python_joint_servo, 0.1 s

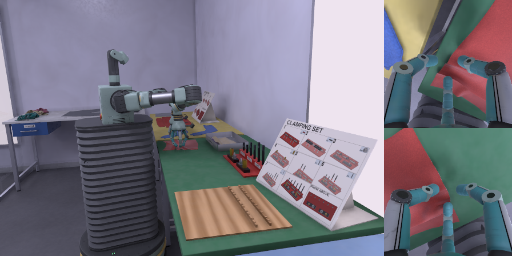R joints 98 30 -111 127 -122 95 49, 369 -135 36, -2 -12 -99, -95 -31 6, 33, tips 0 -25 146, 21 12 146, -21 12 146. L joints 87 26 -96 116 119 -112 -94, 420 101 37, 2 12 -99, 75 -66 -7, 40, tips 0 27 146, 24 -14 147, -25 -15 146. Torso joints 301. Base. Camera -124 -1737 486, 33 92 -20, 94 -34 -3
right.servo_j([1.702, 0.518, -1.933, 2.212, -2.126, 1.655, 0.858])
right.gripper.move(0.033)
right.move_thumb(0.000, -0.025, 0.146)
right.move_index(0.021, 0.012, 0.146)
right.move_middle(-0.021, 0.012, 0.146)
left.servo_j([1.511, 0.451, -1.672, 2.018, 2.081, -1.957, -1.649])
left.gripper.move(0.040)
left.move_thumb(0.000, 0.027, 0.146)
left.move_index(0.024, -0.014, 0.147)
left.move_middle(-0.025, -0.015, 0.146)
torso.move(0.301)
base.move(0.000, 0.000, 0.000)

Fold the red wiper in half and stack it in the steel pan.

right.gripper.move(0.026)
right.move_thumb(0.000, -0.026, 0.147)
right.move_index(0.023, 0.013, 0.147)
right.move_middle(-0.023, 0.013, 0.147)
left.gripper.move(0.031)
left.move_thumb(0.000, 0.023, 0.145)
left.move_index(0.018, -0.011, 0.145)
left.move_middle(-0.019, -0.011, 0.145)
base.move(0.000, 0.000, 0.001)
